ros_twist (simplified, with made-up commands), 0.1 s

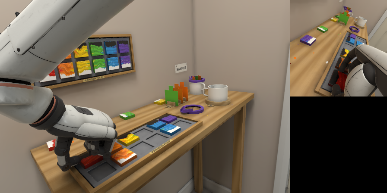R 482 299 17, 27 6 -96, 27 -96 1, 27, tips 23 33 155, 24 97 156, 9 64 89, -15 61 80, -31 60 72. Base. Camera 44 326 280, 87 -42 -26, -45 -89 -10

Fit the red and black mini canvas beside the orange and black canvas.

twist: {linear: {x: -0.008, y: 0.002, z: -0.004}, angular: {x: 0.00, y: 0.00, z: 0.00}}
gripper: {position: 0.026}
thumb: {thumb_x: -0.008, thumb_y: -0.068, thumb_z: 0.015}
index: {index_x: 0.000, index_y: 0.058, index_z: 0.013}
middle: {middle_x: 0.000, middle_y: 0.000, middle_z: 0.000}
ring: {ring_x: 0.000, ring_y: 0.000, ring_z: 0.000}
little: {little_x: 0.000, little_y: 0.000, little_z: 0.000}
cmd_vel: {linear: {x: 0.000, y: 0.000}, angular: {z: 0.00}}
